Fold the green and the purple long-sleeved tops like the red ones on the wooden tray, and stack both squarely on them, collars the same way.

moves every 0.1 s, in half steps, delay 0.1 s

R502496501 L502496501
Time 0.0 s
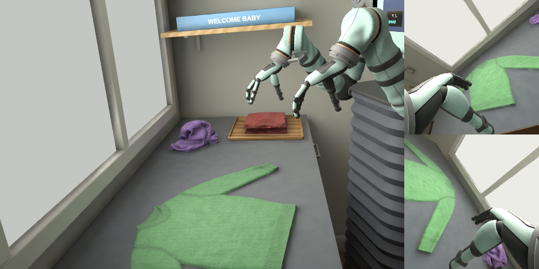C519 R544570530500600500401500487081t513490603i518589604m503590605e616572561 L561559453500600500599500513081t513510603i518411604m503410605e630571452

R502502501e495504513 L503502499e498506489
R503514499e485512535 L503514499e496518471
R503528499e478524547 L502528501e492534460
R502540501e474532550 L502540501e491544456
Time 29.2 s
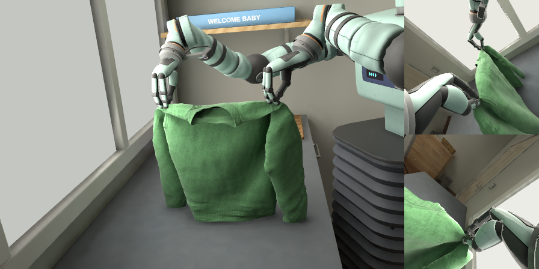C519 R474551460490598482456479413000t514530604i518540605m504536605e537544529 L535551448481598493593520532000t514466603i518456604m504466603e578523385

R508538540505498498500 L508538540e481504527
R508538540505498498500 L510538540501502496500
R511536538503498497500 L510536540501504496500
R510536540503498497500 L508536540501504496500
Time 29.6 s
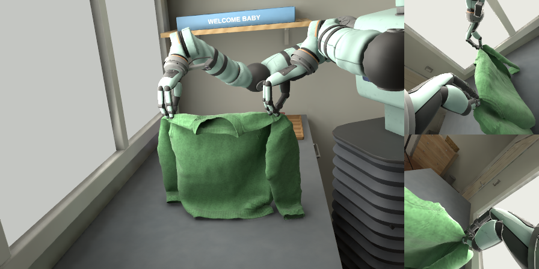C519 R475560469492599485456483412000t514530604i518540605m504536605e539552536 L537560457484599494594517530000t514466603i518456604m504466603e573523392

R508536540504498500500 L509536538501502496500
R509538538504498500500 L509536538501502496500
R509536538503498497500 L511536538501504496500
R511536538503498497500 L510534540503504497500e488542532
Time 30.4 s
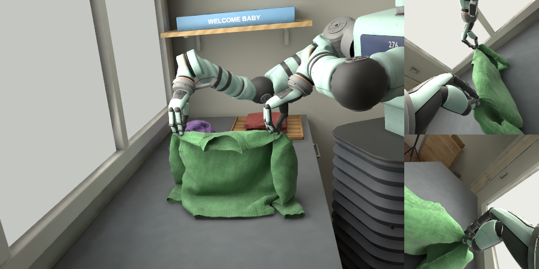C519 R478577487495599489458488410000t514530604i518540605m504536605e544566549 L540578475489599496596512525000t514466603i518456604m504466603e566535407

R511536538505498498500 L511536538502506494500
R511534538 L510534540503504497500
R509534538505500498500 L511534538501504496500
R509534538e516520515 L511534538501506496500e504542529
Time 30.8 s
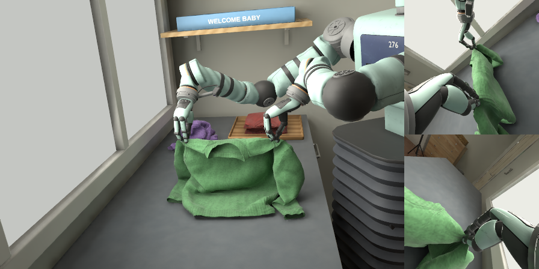C519 R480586496496600492458491410000t514530604i518540605m504536605e547570555 L542586484492600498597509522000t514466603i518456604m504466603e565542414

R511536538505500498500 L509534538502506494500
R511536538505500498500 L509536538502506494500
R511534538505500498500 L511536538501508496500
R511534538505500498500 L511534538501508496500
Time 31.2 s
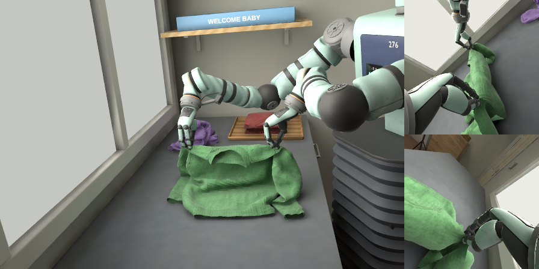C519 R482595505498600495458495409000t514530604i518540605m504536605e551575560 L543595493496600498598504518000t514466603i518456604m504466603e565549422

R510534540505500498500 L511534538501506496500
R510534540 L510532540503506497500
R510532540504500500500 L510532540503508497500
R510532540 L510532540501508498500
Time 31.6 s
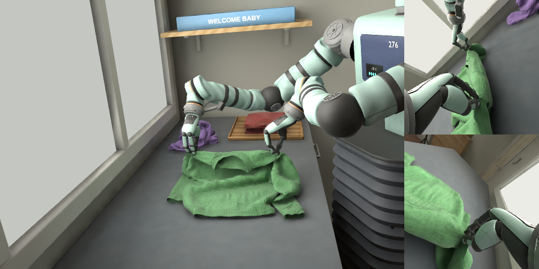C519 R484603514499600498458498409000t514530604i518540605m504536605e555578565 L545603502499600499599501512000t514466603i518456604m504466603e567555429

R510530540503500499500 L512530541500508500500
R510530540 L512530541500508500500
R510528540 L510528540503506499500
R510526540 L511526538503506499500
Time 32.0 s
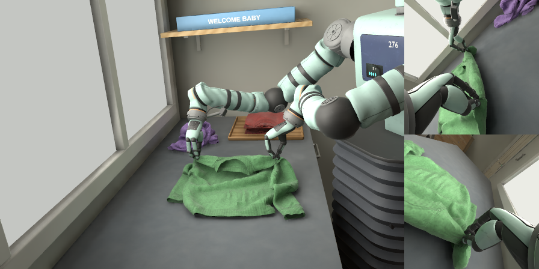C519 R486611523500600499458500409000t514530604i518540605m504536605e559581570 L547611511500600499600500507000t514466603i518456604m504466603e569560438

R509522538 L512524537500506500500
R509520533 L511520534500506500500
R508516529e511510504 L508516531502506501500
R509514527 L507514526502504501500
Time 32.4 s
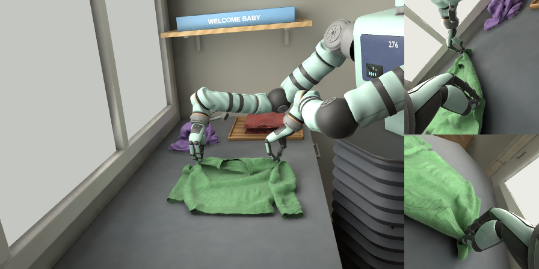C519 R487617532500600499458500409000t514530604i518540605m504536605e563583574 L549617520500600499600500502000t514466603i518456604m504466603e571562445

R507512522 L509512523502504501500
R506508519 L508510518500504500500
R504506517 L505506515
R504504512 L504504512502502501500
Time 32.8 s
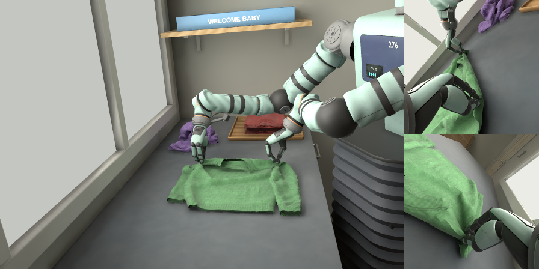C519 R488620537500600500458500409000t514530604i518540605m504536605e566584576 L550620525500600499600500500000t514466603i518456604m504466603e573564450

R504502506 L504502506502502501500
R505500504 L504500501
L504498501
hold
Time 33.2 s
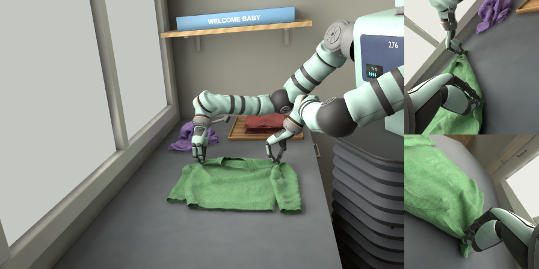C519 R489621538500600500457500409000t514530604i518540605m504536605e566584577 L550621526500600500600500499000t514466603i518456604m504466603e573564452

hold
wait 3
R501496496 L501496496
L502498494
R503496497
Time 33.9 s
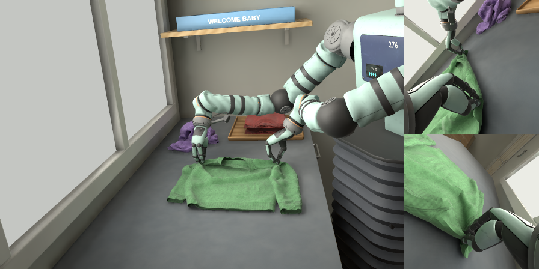C519 R488621538500600500458500409000t514530604i518540605m504536605e566584577 L550621526500600500600500499000t514466603i518456604m504466603e573564452

L503496499
hold
hold
R502498501t504536480i497476485 L503500499t504468480m501508494
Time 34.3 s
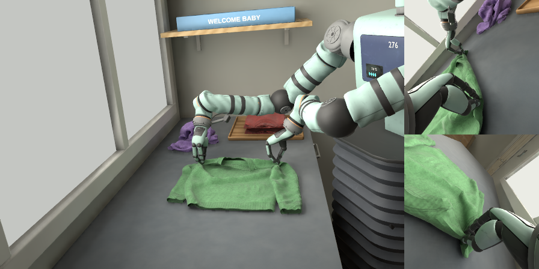C519 R489621538500600500458500409000t514530604i518540605m504536605e566584577 L550621526500600500600500499000t514466603i518456604m504466603e573564452

R502500501t503527487i498486492m501497496 L504500500t502476488i499514493m500500498
R502500501t500506498i500505499m500512500 L504500501t500497498i500497499m499488502
R501502503t499490501i500518501m499521501 L504502501t499514502i501485501m499478502
R501502503t498486501i499519500m499518501 L506504502t499518502i502484501m500478502
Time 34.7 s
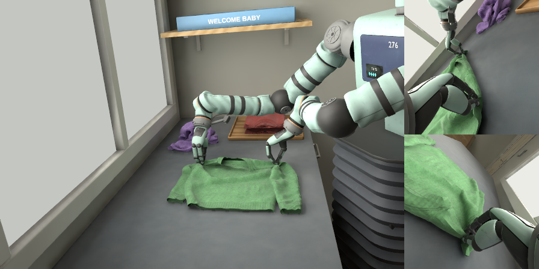C519 R488622538500600500458500409000t514532603i518544605m505542604e567584577 L550622526500600500600500499000t514465602i516453605m503461604e574564452

R501502503t498483501i499518499m498518500 L506502502t498519502i501486501m501482500
R501500503t499492501i500508500m499508500 L504500501t499509500i500494500m501490500
R500500500t500498500i500502500m500504500 L504500501t500502500i500499500m500496501
Lm500499501
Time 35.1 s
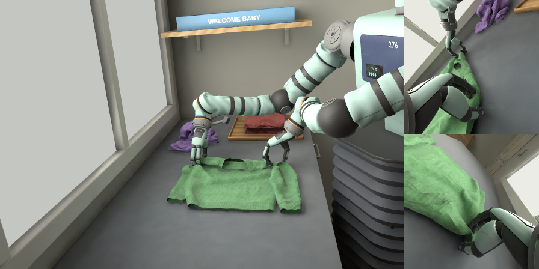C519 R488623539500600500458500409033t512516605i518562605m503561605e567585576 L551623527500600500600500499031t513483604i518439605m504440605e574565453

R503496499i500499500
hold
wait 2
R502490501i500499501 L503490499
R502480501 L503480499i500501500
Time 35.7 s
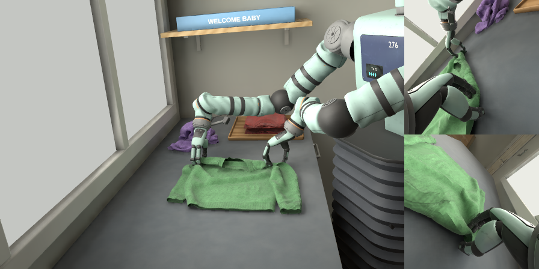C519 R488623539500600500458500409031t513518604i518561605m504561605e566585576 L551623527500600500600500499030t513482604i518439605m504440605e574565453

R504466501 L502468501e491484501
R504458501 L503460503e490478505
R504456506i500500499 L504456506e486468508
R505456508 L506456507i500499500e483458511
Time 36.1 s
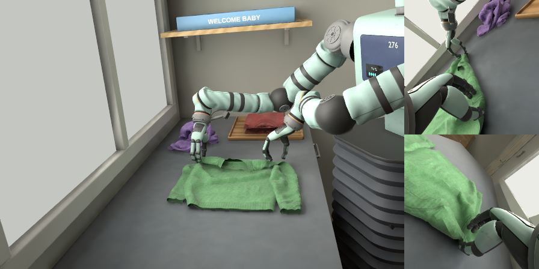C519 R488617540500600500458500409030t513518604i518560606m504561605e566583578 L551617528500600500600500499030t513482604i518440605m504439605e573562453

R507458511500502500500 L508460507e482452513
R508458514500504500500i500501500 L510460508e486452514
R512460519500506500500 L514460509e492468514
R514462525500508500500 L517462511e500492511
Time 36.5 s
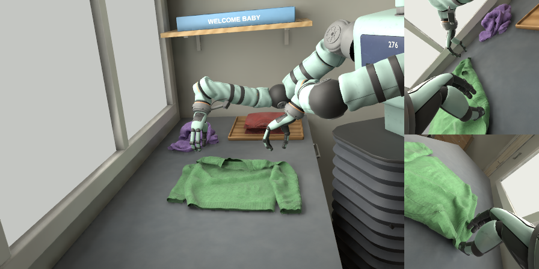C519 R489608543500600500456500410031t513518604i518560605m504561605e566580582 L552608530500600500600500499030t513482604i518439605m504439605e569552456

R515466527500508500500 L519466512e504500512
R515466527500508500500 L519468512e503494514
R514474525500508500500 L517476511e506500513
R511484515 L512484507e505508508
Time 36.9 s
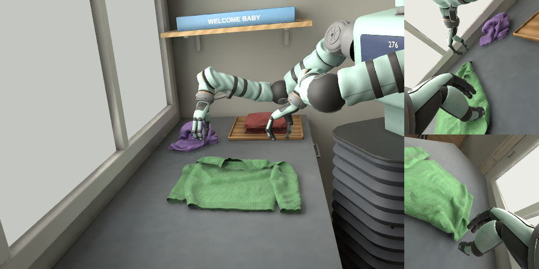C519 R492601549500600500451500413031t513518604i518561605m504561605e568578589 L555601532500600500600500499030t513482604i518439605m504439605e569550458

R506490507500502500500 L507490503e503506503
Le501504503
hold
hold
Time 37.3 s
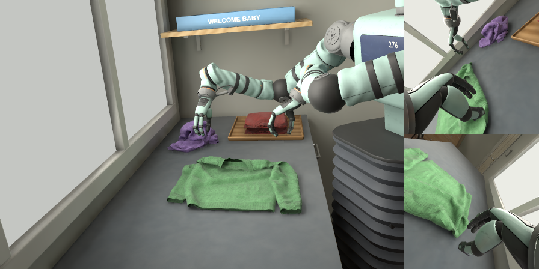C519 R493599551500600500449500414031t513518604i518561605m504561605e570577591 L557599534500600500600500499030t513482604i518439605m504439605e570551459

hold
R501496496 L503496497 B500500499
R500496494500498500500 L502498494 B500500497
R500496489 L500498494500498500500 B501501495
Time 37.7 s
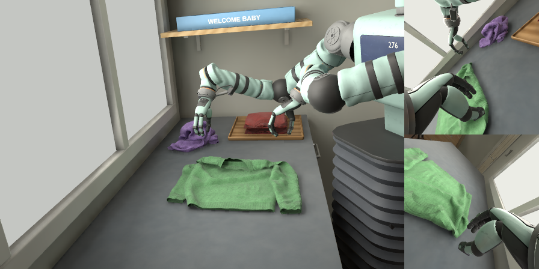C519 R493599551500600500449500414031t513518604i518561605m504561605e569577591 L557599534500600500600500498030t513482604i518439605m504439605e570551459

R499496487500498500500 L499496491500496500500 B501501493
R496496481500496500500 L498496489500496500500 B501501492
R495496479500496500500 L498498489500496500500 B501501490
R496496477500496500500 L498498489500496500500 B502501488
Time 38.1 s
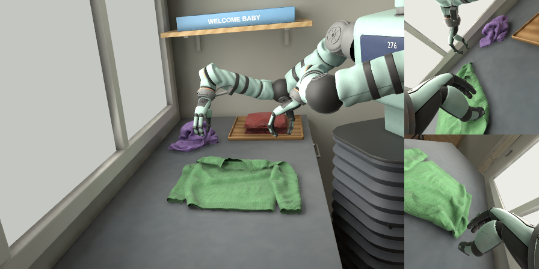C519 R493599551500600500449500414031t513518604i518561605m504561605e569577590 L557599533500600500600500499030t513482604i518439605m504439605e568551459

R495498474500494500500 L499496487500494500500 B502501486
R494498472500494500500 L497496484500494500500 B502501484
R493496467500492500500 L496496483500494500500 B502502483
R492494465499492502500 L496498481500492500500 B502502482
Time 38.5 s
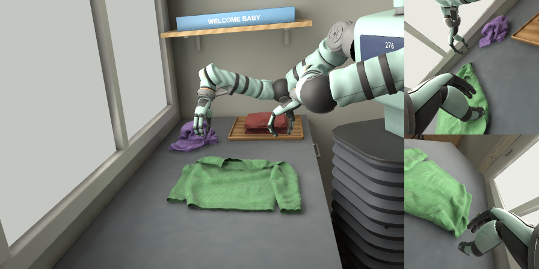C519 R493599551500600500449500414031t513518604i518561605m504561605e570577589 L557599534500600500600500498030t513482604i518439605m504439605e566551460

R493496463500492500500 L497498480500492500500 B503502480
R491496462500492500500 L496496481499492502500 B503502479
R489498462500492500500 L494496481500490500500 B503502479
R490496460499492502500e478502468 L495498479500490500500 B503502478
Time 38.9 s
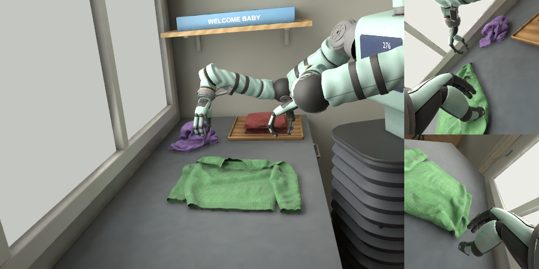C519 R493599551500600500449500414031t513518604i518561605m504561605e570576588 L557599534500600500600500499030t513482604i518439605m504439605e562551461

R490496458499492502500 L495496479500492500500 B503502477
R490496458500490500500 L494496476500492500500 B503502477
R489496455502490501500 L494496476500490500500 B503502477
R488496457502492501500 L494498476500490500500 B503502476
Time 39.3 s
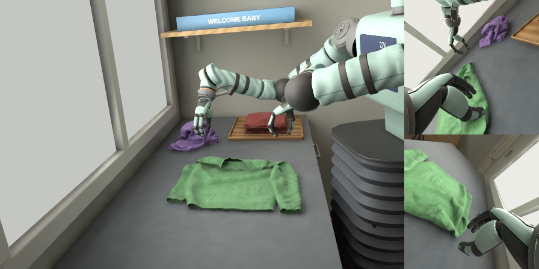C519 R493599551500600499449500414031t513518604i518561605m504561605e571576586 L557599534500600500600500499030t513482604i518439605m504439605e557550462

R488496457500492500500 L494498476499490502500 B503502476
R488496457500490500500 L495496479499490502500 B503502477
R490496458499490502500 L495496479500492500500 B503502478
R490494460499492502500 L495496479498492499500 B503502478
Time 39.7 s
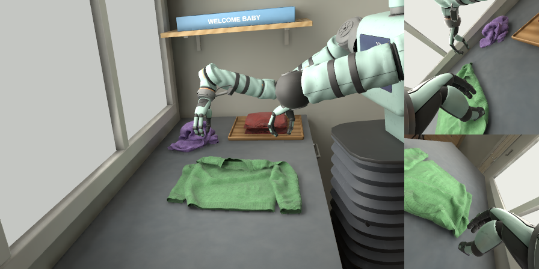C519 R493599551500600500449500414031t513518604i518561605m504561605e571575584 L557599534500600500600500499030t513482604i518439605m504439605e552549465

R490496460500492500500 L495496479500492500500 B503502478
R491496462500492500500 L495498479500492500500 B502502479
R493496463500492500500 L494498481500492500500 B502502481
R494496466500492500500 L498496482500492500500e491478496 B502502482
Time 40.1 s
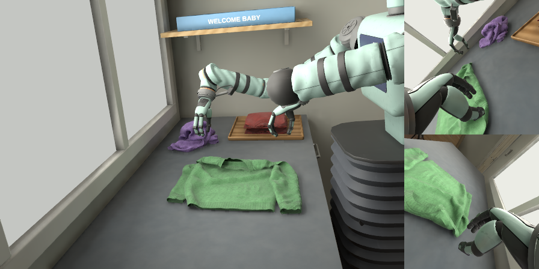C519 R493599551500600500449500414031t513518604i518561605m504561605e572574583 L557599534500600500600500498030t513482604i518439605m504439605e547547467

R492496469500494500500 L499496485500494500500e489432511 B502501483
R492496471500494500500 L497498486500494500500e495392524 B502501484
R494496476499494502500 L496496488500494500500e506390528 B502501486
R496496477 L497494486498494499500e511412521 B502501488
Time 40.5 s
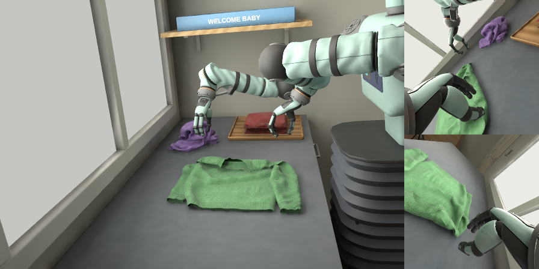C519 R493599552500600500449500414031t513518604i518561605m504561605e573572581 L557600534499600500600501498030t513482604i518439605m504439605e544533474

R498496478500496500500 L499494487e513436516 B502501490
R496496481 L497496490501498498500e516452515 B501501492
R497496486500498500500 L498496493501496498500e512466509 B501501493
R500496489 L500496494e510480508 B501501495
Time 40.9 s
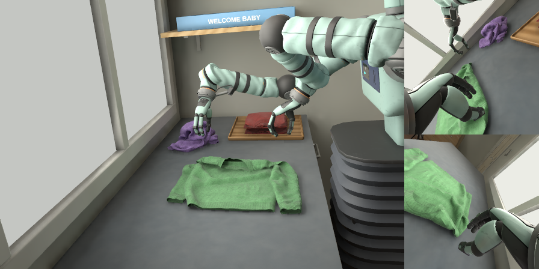C519 R493599552500600499448500414031t513518604i518561605m504561605e573572580 L557599534500600500600500498030t513482604i518439605m504439605e546517481

hold
B500500499
hold
hold
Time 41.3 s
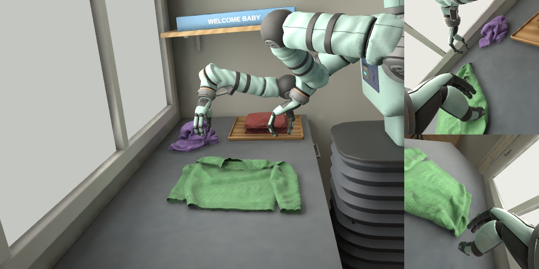C519 R493599552500600499448499415031t513518604i518561605m504561605e573572580 L557599534500600499600500498030t513482604i518439605m504439605e547514483

hold
R504498491t500502500i500498500m500497500 L496498494500502500500t500499500i500501500m500501500
R506500483500502500500t501509498i500495499m500497499 L486500491500506500500t500493499i500505499m500503499
R510504474500504500500t500501500i500499500m500498500 L474504484500510500500t500498500i500502500m500502500
R512508464500506500500t500509498i500494499m500497499 L463510479500514500500t500493499i500505499m500503499
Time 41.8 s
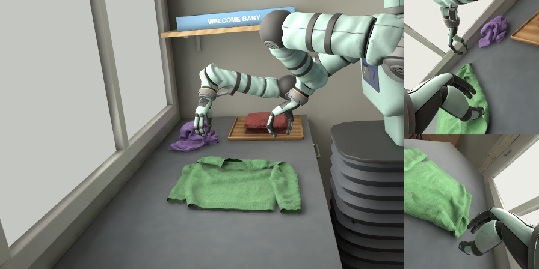C519 R494600550500600499447499415027t513520604i518559605m504559605e574573580 L555600533500600499600500496028t513481604i518440605m504440605e546514481

R513512460500506500500t501518495i500488497m500493498 L459514478500518500500t500502500i500499500m500500501
R513516460500506500500t500503500i500498500m500499500 L457516477502518501500
R514518463500506500500t500492502i500505501m500502501 L458518480502518501500m500499500
R514522464500506500500t499487503 L462520481500518500500
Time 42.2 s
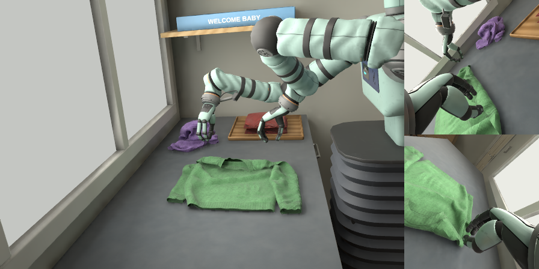C519 R496603542500600499443499417007t514533601i518550603m504554604e576577578 L546603529500600500599499484024t513478604i518442605m504442606e539517472

R512524468500506500500i500505501 L465524485500516500500
R511524470500506500500 L466526487499516502500
R510526474500506500500 L468526488499516502500
R509528476500506500500 L470526489502516501500
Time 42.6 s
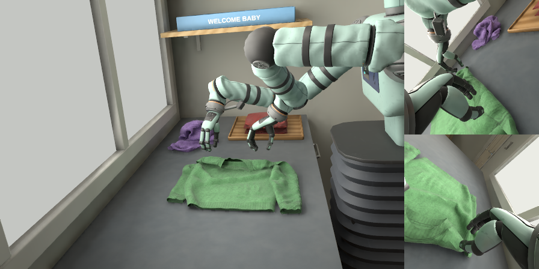C519 R498608536500600499440500420025t513521604i518558605m504558605e579581574 L539608526500600499596499473026t513480604i518441605m504441605e534523464

R510532478500506500500 L469532490502516501500
R509534482499508502500 L471536493500516500500
R507536488 L480536497500512500500
R505534491500502500500 L490534498502508501500
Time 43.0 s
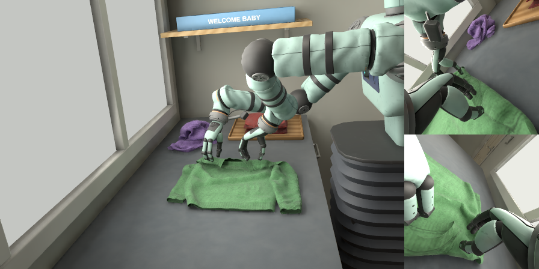C519 R500616531500600499435499424026t513520604i518558605m504558605e582585572 L531617524500600499591499459026t513480604i518441605m504441605e532529458

R503526497 L496526499
R503516499 L501516498
R503506499
hold
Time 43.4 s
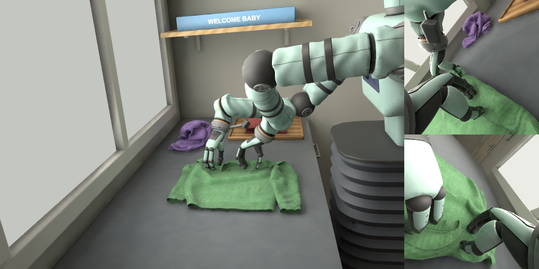C519 R500623530500600499435499424026t513520604i518558605m504558605e583587570 L529623524500600500590500456026t513480604i518441605m504441605e532534457

hold
hold
Rt500504500i500495500m500496500 Lt500496500i500504500m500504500
hold
Rt500504500i500495500m500496500 Lm500504500
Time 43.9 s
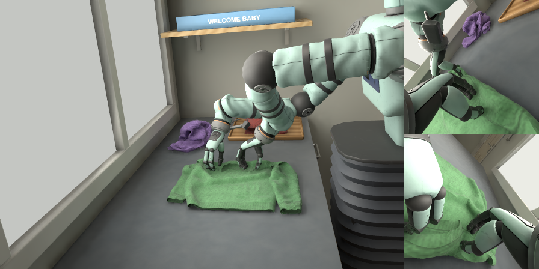C519 R501623530500600499435499424024t512521604i518558605m504557605e583587570 L529623524500600500590500456025t513480604i518442605m504442605e532535457

Rt500504500i500495500m500495500 Lt500496500i500504500m500505500
Ri500495500 Li500504500
Rt500504500i500495500m500495500 Lt500497500i500504500m500505500
Rt500504500i500495500m500495500 Lt500497500i500505500m500505500
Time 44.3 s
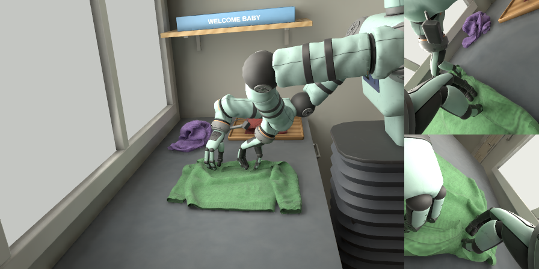C519 R501623530500600499435499424014t513525604i518551605m504552605e583587570 L529623524500600500590500456016t513475604i518446605m504448605e532535457

Rt500505500i500494500m500495500 Lt500497500i500505500m500505500
Rt500505500i500494500m500495500 Lt500496500i500505500m500505500
Rt500506500i500494499m500495500 Lt500496500i500506500m500505500
Rt500506500i500493499m500495500 Lt500496500i500506500m500505500
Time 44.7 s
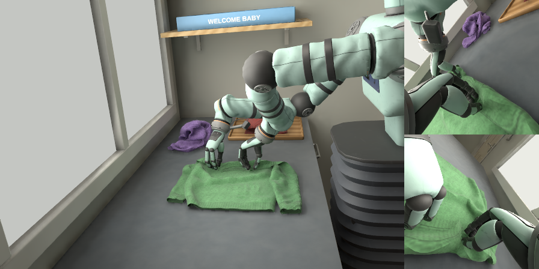C519 R501623530500600499435499424005t513528605i518545606m504546605e583587570 L529623524500600500590500456008t513472604i518451606m504453605e532535457

Rt500506500m500495500 Lt500496500i500506500m500506500
Rt500507500i500496499m500495500 Lt499495500i500507498m500506499
Rt501510497i499494498m500497499 Lt499495500i500507498m500505499
Rt503527488i497484492m500491495 Lt499494500m500504499
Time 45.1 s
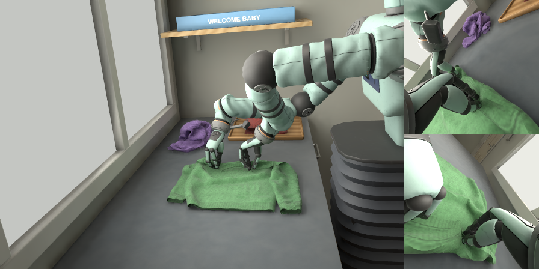C519 R501623530500600499435499424000t512530606i518541605m504542606e583587570 L529623524500600500590500456000t513469605i518456606m503458606e532534457

Rt506540477i496475485m501486491 Lt500493500
Rt507543472i495473482m502485490 Lt500489496i499505498m500505497
Rt507541473m503486491 Lt502473487i497516492m501511494
L501500498t505462476i496524486m502515491
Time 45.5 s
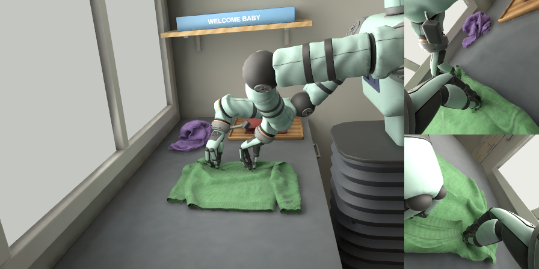C519 R501623530500600499435499424000t512534605i518539604m503541606e583587570 L529623524500600500590500456000t513467606i519459605m503460606e532534457

Lt507463474i496525484m502514491
Lt507467477
hold
Lm502512492
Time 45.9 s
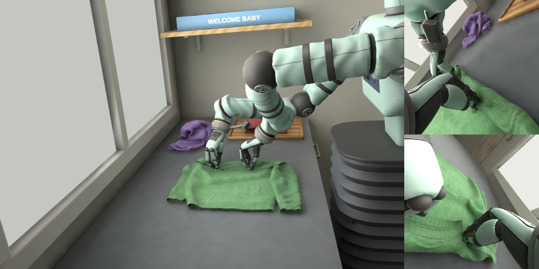C519 R501623530500600499435499424000t513534605i518539604m503541606e583587570 L529623524500600500590500456000t511457602i518462604m503464604e532535457

hold
hold
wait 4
Lt507473480m501506496
Li497520487
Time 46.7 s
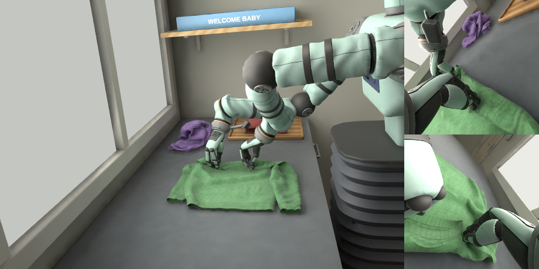C519 R501623530500600499435499424000t513534605i518539604m503541606e583587570 L529623524500600500590500456000t511454600i517465603m504469601e532535457

hold
Lt507474481
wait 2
R503492499 L502492501
R502488501 L501486503
R503482503 L503482503
R504478506 L504480506
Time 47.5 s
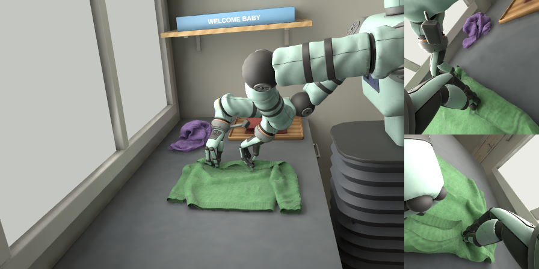C519 R501622530500600499435499424000t513534605i518539604m503541606e583587570 L529622525500600500590500456000t511454600i517464603m504469601e532534457

R503478510 L503478508
R503478510 L503480510
R505480510 L504480512e503484514
R506482513e501500503 L504480512t502510504i500494502m499490504
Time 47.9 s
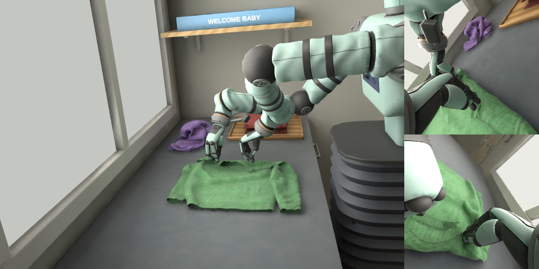C519 R501618533500600499435499424000t513534605i518539604m503541606e583586572 L530618527500600500590500456000t511454600i517464603m504469601e532531458

R504484512 L505484510t501510505i501494502m499489504
R503488508 L503488508t502499501i500501498m499493502
Lt502495498i500507496m499495502
Lt501501500i500504498m499494503
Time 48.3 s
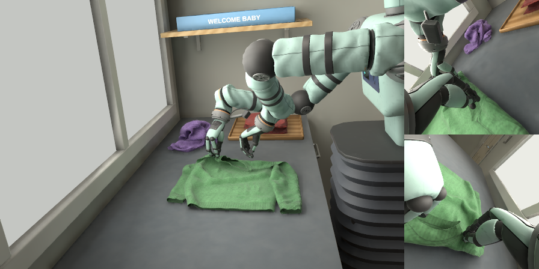C519 R502615535500600499435499424000t513534605i518539604m503541606e584586574 L530615529500600500590500456000t511454602i519460604m504466600e533529460

L503498499t500506502i500500501m499494504
Lt499508503i499498501m499494504
hold
Lt498508502i500499500
Li501500500
hold
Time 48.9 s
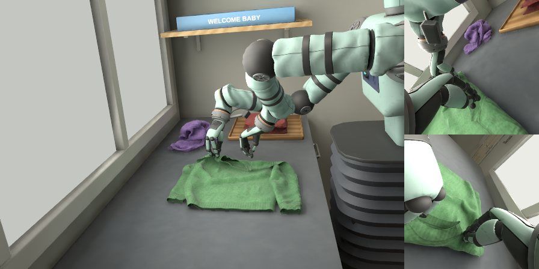C519 R502615535500600499435499424000t513534605i518539604m503541606e584586574 L530615529500600500590500456000t512454601i520459605m504465601e533529461

Lt497506501
Lt497507502i501500501
L502496494t497512503i501496502m498489504
L502498490t496521504i502487503m498485504
L503500486t496528503i502481502m498476505
